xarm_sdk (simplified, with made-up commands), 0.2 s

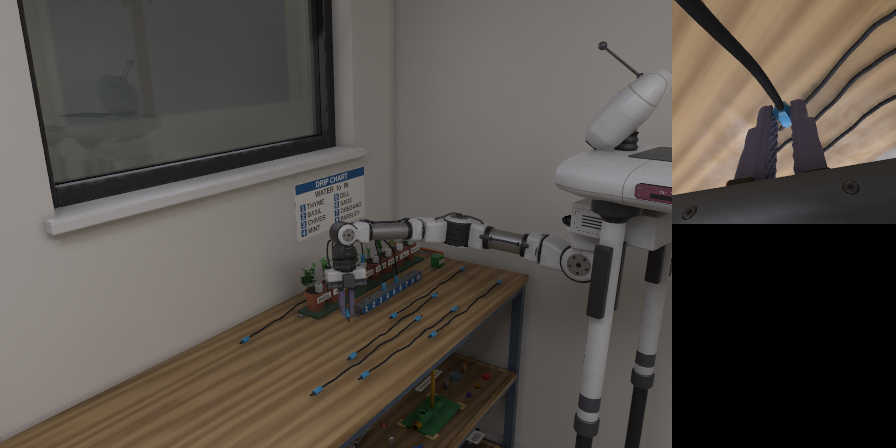R 692 452 968, -12 7 -99, -43 -90 -1, 13. Base. Camera -434 1386 1660, 75 -60 -28, -63 -77 -3
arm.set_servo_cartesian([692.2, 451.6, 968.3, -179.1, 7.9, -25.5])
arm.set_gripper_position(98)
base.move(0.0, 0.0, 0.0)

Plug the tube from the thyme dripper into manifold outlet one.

arm.set_servo_cartesian([694.3, 407.0, 973.4, -179.9, -4.1, -17.0])
arm.set_gripper_position(0)
base.move(0.0, -0.1, 0.0)
